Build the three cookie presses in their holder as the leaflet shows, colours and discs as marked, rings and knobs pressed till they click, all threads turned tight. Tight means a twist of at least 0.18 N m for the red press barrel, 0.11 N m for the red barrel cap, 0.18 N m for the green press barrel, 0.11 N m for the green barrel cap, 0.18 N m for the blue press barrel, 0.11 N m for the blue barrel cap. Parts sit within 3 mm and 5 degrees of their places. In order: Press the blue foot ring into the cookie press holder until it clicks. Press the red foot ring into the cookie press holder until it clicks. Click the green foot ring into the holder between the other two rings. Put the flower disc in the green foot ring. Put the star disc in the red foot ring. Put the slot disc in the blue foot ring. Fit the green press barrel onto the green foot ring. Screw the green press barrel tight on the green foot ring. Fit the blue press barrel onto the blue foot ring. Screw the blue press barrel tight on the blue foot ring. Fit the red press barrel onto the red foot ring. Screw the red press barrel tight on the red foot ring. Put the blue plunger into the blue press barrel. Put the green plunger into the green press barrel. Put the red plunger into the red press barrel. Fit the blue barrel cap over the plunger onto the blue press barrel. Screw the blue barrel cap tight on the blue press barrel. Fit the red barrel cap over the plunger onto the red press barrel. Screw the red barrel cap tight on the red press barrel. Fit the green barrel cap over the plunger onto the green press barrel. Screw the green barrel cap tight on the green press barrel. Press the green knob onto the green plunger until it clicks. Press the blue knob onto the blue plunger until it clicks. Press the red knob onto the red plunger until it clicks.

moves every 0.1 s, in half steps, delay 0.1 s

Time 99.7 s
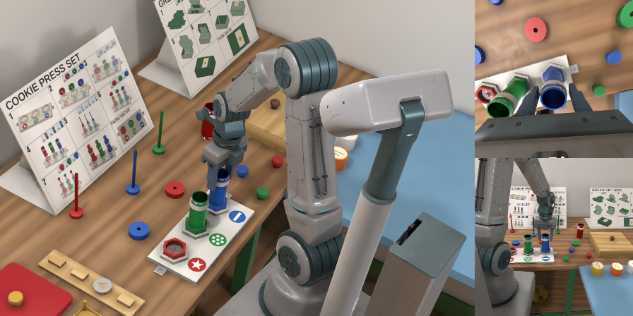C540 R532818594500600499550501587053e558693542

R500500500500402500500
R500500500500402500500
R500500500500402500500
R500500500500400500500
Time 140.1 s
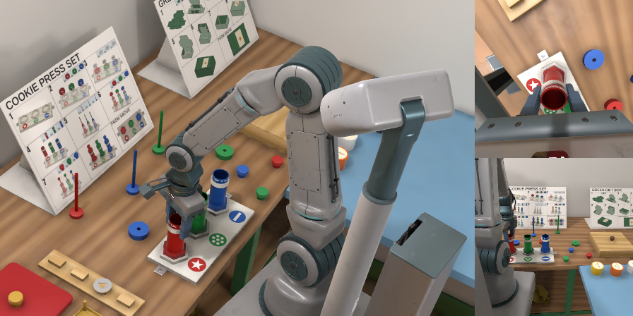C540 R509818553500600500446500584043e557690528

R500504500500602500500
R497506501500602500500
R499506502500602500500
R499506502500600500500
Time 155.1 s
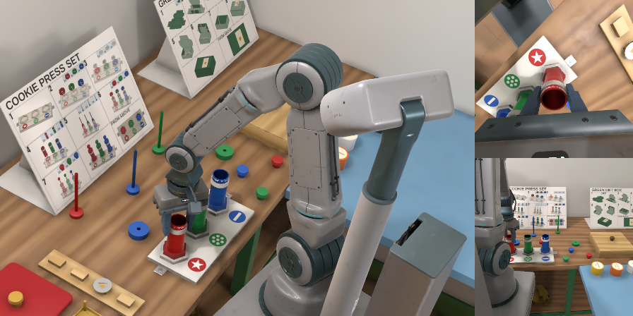C540 R509819553500600500409500458043e558690531

R500506500500532500500
R500504500502570501500
R500504500502594501500
R500506500500600500500
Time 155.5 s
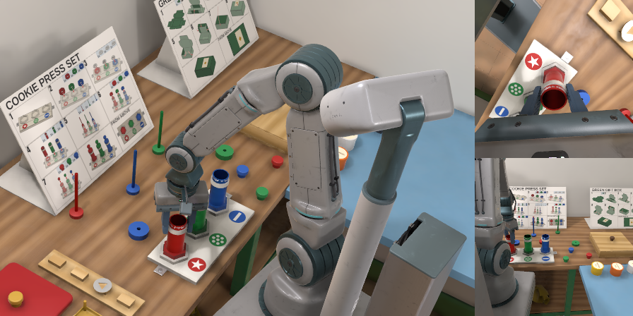C540 R509819553500600500401500488043e557690530

R500506500500602500500
R500504500500602500500
R500504500500602500500
R500504500500602500500
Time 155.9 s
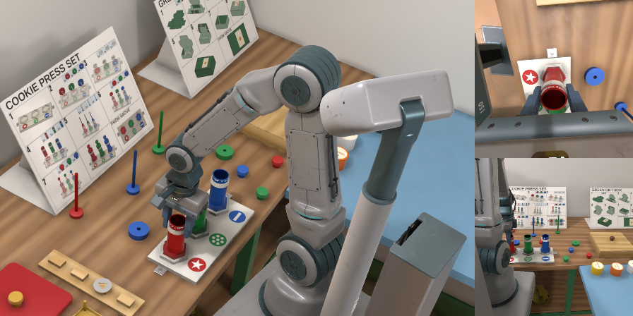C540 R509819553501600500422500562043e556690529

R500504500500602500500
R500506500500602500500
R500506500500602500500
R500504500500602500500
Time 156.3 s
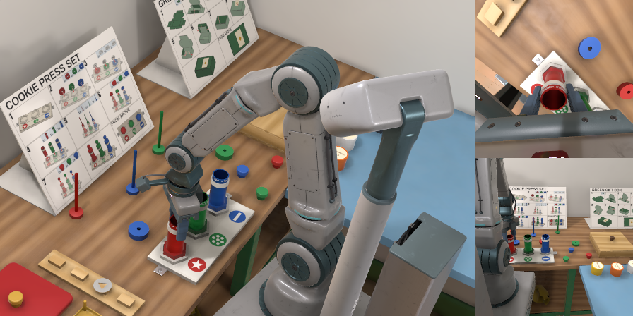C540 R509819553501600500472500596043e556690528

R500504500500602500500
R500506500500602500500
R500506500500602500500
R500504500501602498500
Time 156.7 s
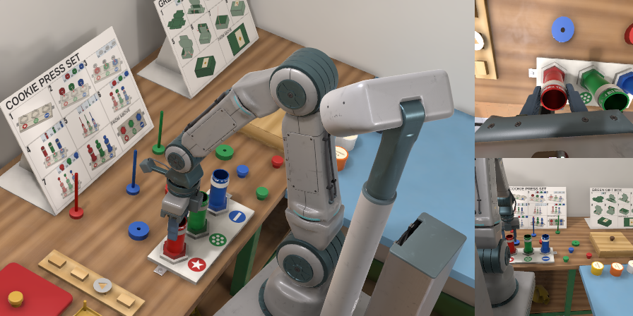C540 R509819553501600499542500591043e555690527

R500504500501602498500
R500506500500602500500
R499506502500602500500
R499504502501602498500
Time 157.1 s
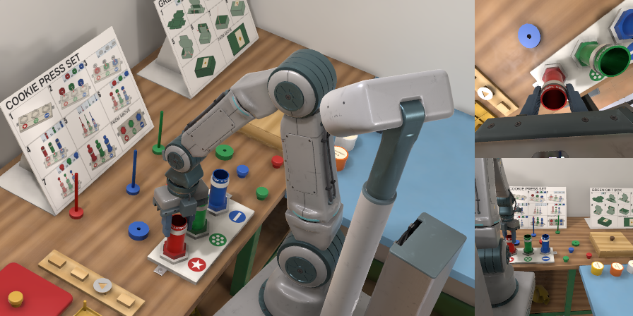C540 R509819553501600499594500534043e554690525

R500504500501602498500
R500506500500602500500
R500506500500602500500
R499506502500602500500
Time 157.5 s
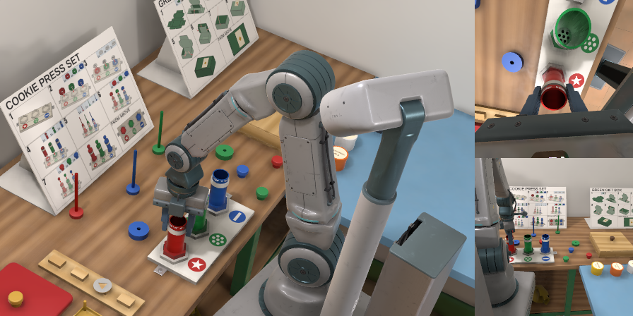C540 R509819553500600499593499464043e553690524

R500504500500602500500
R500506500501602498500
R500506500501602498500
R500504500500596500500
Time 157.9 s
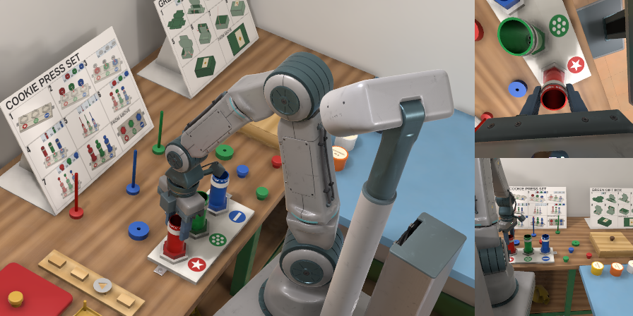C540 R509819553500600499555499417043e552690523

R500504500500582500500
R500506500500560500500
R500506500500534500500
hold
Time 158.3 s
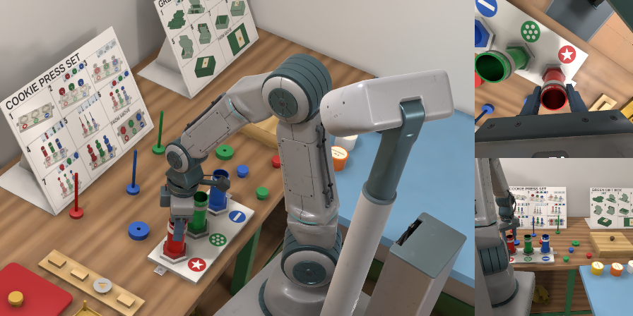C540 R509819553500600499507499400044e551691521

R502504501
hold
R502504501500506500500
R502504501500514500500
R502504501501520498500
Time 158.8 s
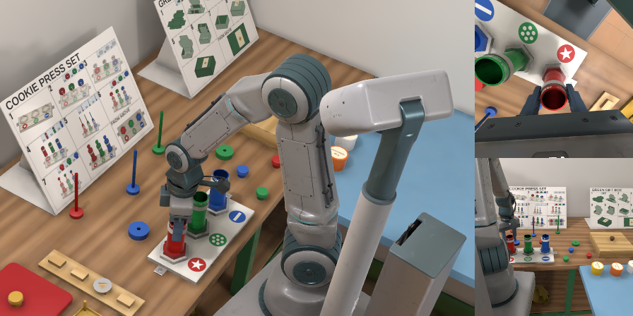C540 R509819553500600499505499400043e551691521

R500504500501516498500
hold
hold
R500502500500520500500
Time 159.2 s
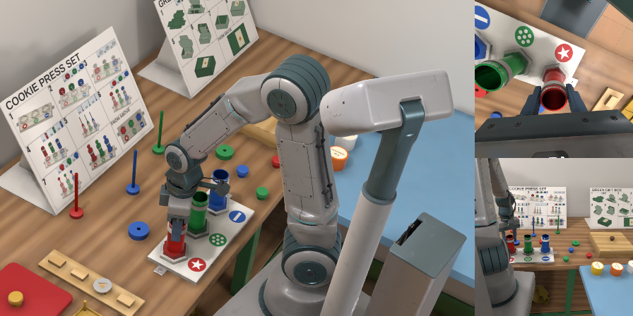C540 R509820553500600500496500400043e551691521

R500502500500534500500
R500502500500528500500
hold
hold
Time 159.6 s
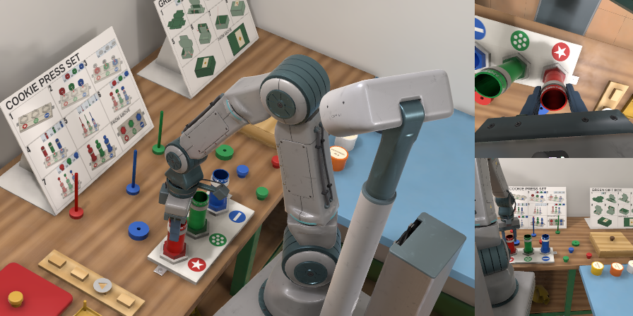C540 R509820553500600500483500402043e551691521

R500502500500506500513
hold
hold
hold
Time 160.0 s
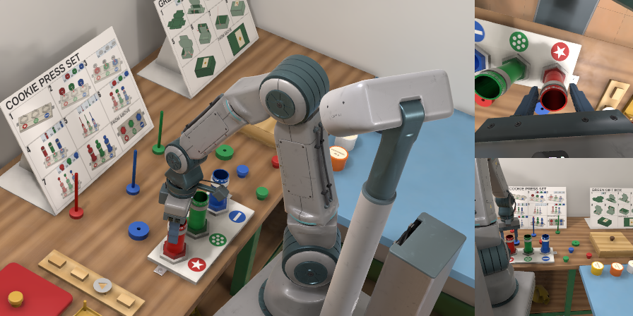C540 R509820553500600500480500402056e550691521

hold
R500490500
R502480501
R502460501
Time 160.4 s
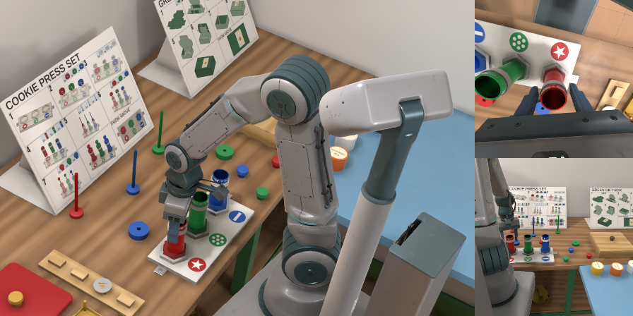C540 R509819553500600500480500402056e551691520

R499446502
R493434512500492500500
R484434528500484500491
R467442558500470500500
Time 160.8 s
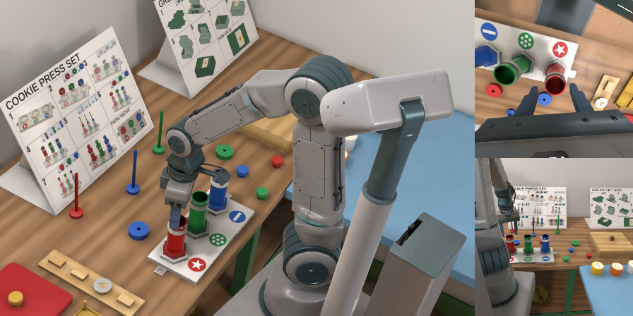C540 R508806555500600500485500401047e562688519

R452456582500456500491
R441470603501444498500
R438482611501436498496
R437492614500432500500
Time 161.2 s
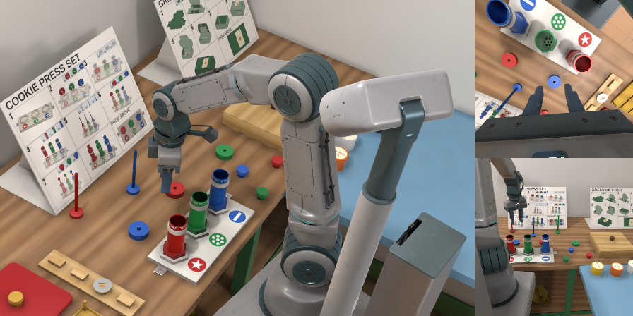C540 R497798574500600500522500402034e550691524

R435502614500434500500
R436512610502444501500
R442520601502456501500
R457520575502474501500
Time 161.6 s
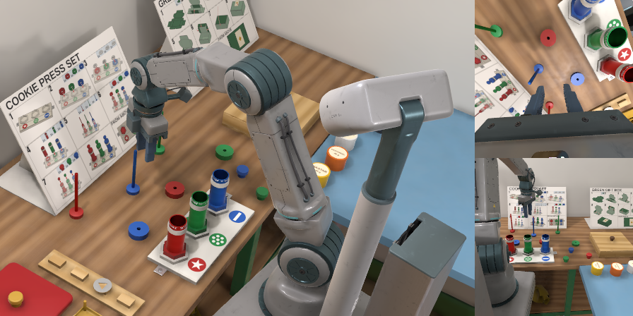C540 R484800597500600500558500419034e533700537

R473518547502488501500
R487510521
R495504507
hold
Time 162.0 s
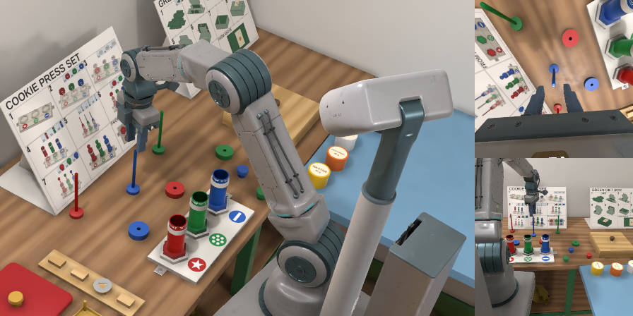C540 R480803603500600500562500422034e529704541

hold
R500512500500490500500
R500526500500480500494
R502542501500476500500
R502546501500478500496
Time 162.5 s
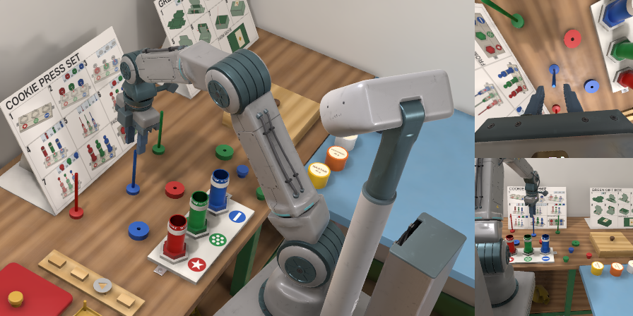C540 R480806603500600500569500428028e528705543

R500540500500486500500
R500530500
R500514500
hold
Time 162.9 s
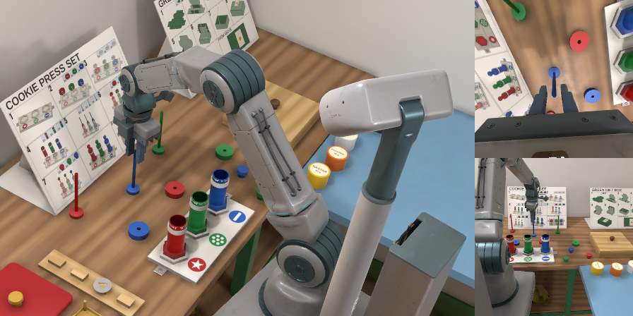C540 R480814603500600500575500433024e526707545

hold
R500500500500500500482
hold
hold
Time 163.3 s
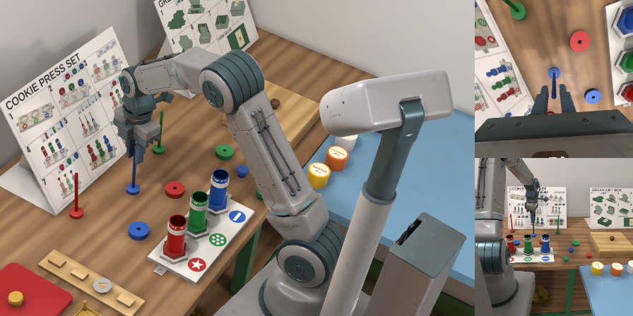C540 R480814603500600500575500433007e526707545

hold
hold
R500500500500500500497
R500500500500500500504
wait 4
R500490500
R502478501
R512456498500496500500
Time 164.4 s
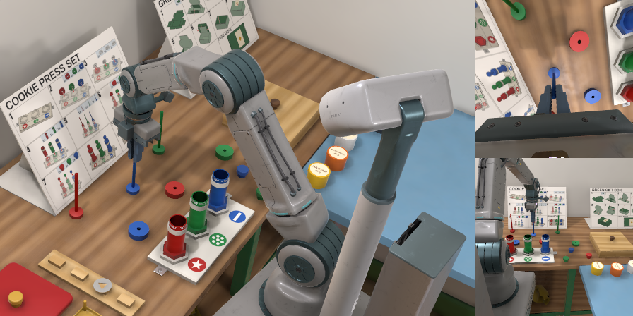C540 R480813603500600500575500433007e526707545

R528436495500492500500
R554422490500486500500
R579418488500480500500
R598420485498474499500
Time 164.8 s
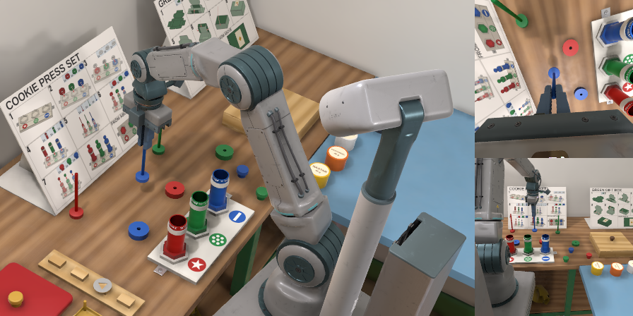C540 R488800602500600501579501439007e534701541

R607426482499472497500
R614436481499472497500
R618444478499472497500
R620458479498476499500
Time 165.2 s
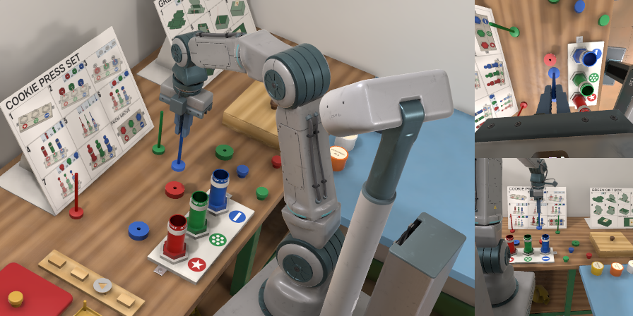C540 R509785598500600501590500456007e552692533

R614474481500480500500
R589492485
R559504490499496497500
R526508496
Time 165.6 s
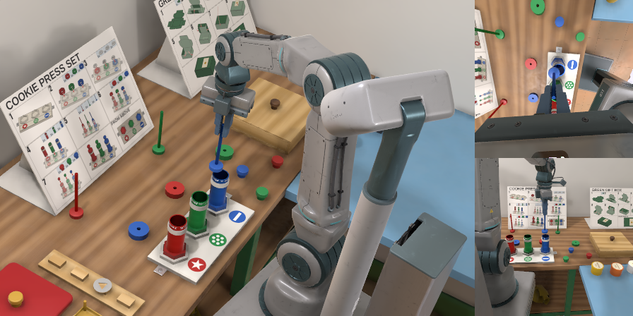C540 R530781595499600501594501466007e568688524

hold
R500500500
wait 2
R500506500
R503512499501500503500
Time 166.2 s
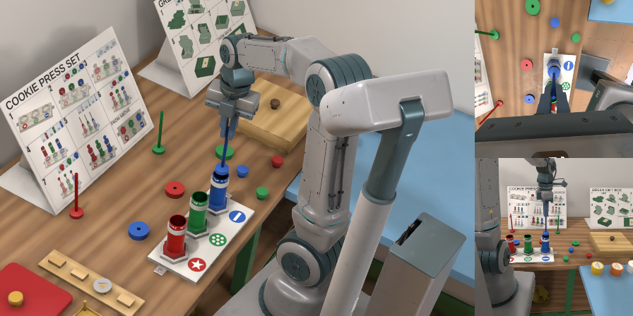C540 R532782595501600500594500466007e570688523

R503516499
R501516498
R500514500
R500510500
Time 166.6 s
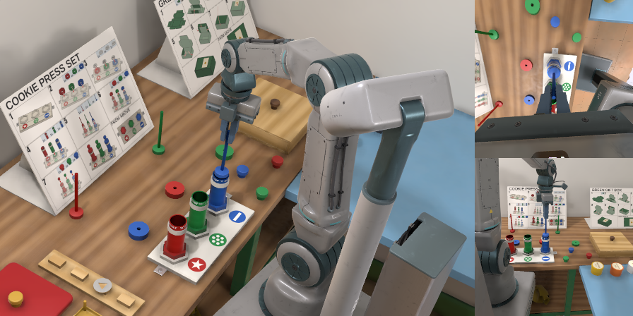C540 R532785594499600501594501466007e569688524

hold
hold
hold
R500514500
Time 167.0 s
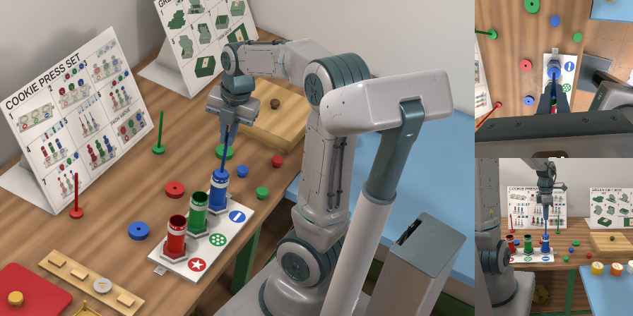C540 R532786594499600501594501466007e569688524

R500532500
R500552500
R498564499
R500572500
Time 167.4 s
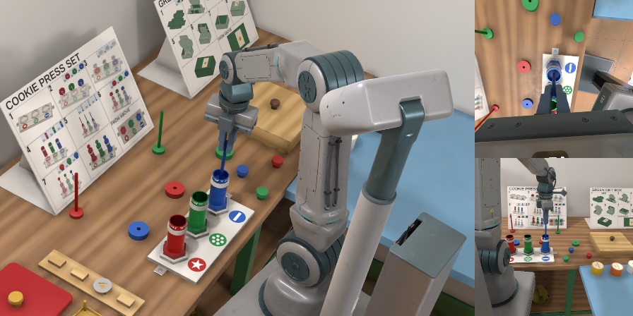C540 R532793594499600500594501466007e566688526

R500570500
R500558500
R501542498
R500524500500500500500
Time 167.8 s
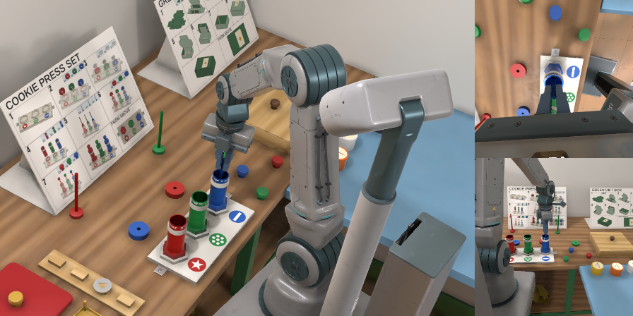C540 R532807594499600500594501466007e559691533

R500514500500498500515
R500506500
hold
hold
